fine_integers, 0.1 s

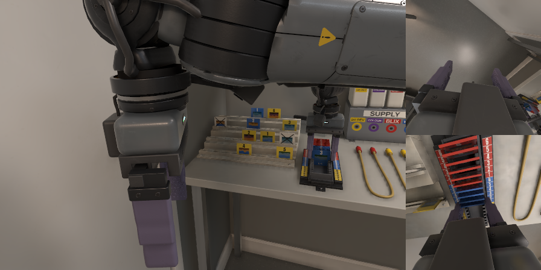R 168 -299 51, 1 0 -100, -93 36 -1, 53. L 539 199 221, 0 0 -100, 0 -100 0, 94. Base. Camera 487 438 397, 4 -94 -34, -100 -2 -6
16834,-29900,5142,-17737,25886,-92,5302,53877,19909,22090,-31416,0,1,9400,0,0,0

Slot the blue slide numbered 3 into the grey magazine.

16836,-29901,5142,-17732,25882,-85,6440,53879,19908,22097,-31416,0,0,9400,0,0,0
